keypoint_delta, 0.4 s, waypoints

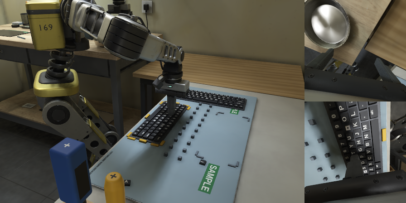R 68 422 809, 0 100 0, -91 0 42, 0. L -175 216 1403, 0 100 0, 98 0 -19, 110. Base. Camera 452, 0 43 90, 100 0 0

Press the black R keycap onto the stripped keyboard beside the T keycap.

R505489485514501489485501510 L501500500500500499500500499 B500500500
